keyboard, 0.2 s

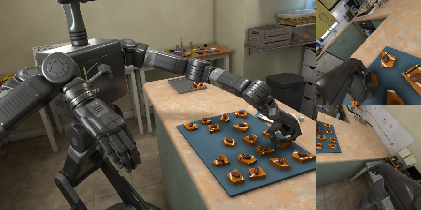R -130 326 459, 0 100 0, 82 0 -58, 96, tips 15 -12 123, 21 106 124, 4 106 125, -13 107 122, -28 104 102. L 400 527 723, 0 100 0, -100 0 2, 11, tips 17 -27 106, 18 -63 108, 7 -44 73, -10 -40 65, -21 -39 59. Base. Camera 1458, -4 42 91, 99 10 0

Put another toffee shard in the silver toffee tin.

L> a2 r13 w6 e1 x11 thumb -1 -3 -2 index 0 2 -2 middle 0 0 -1 ring 0 0 -1 little 1 0 -1
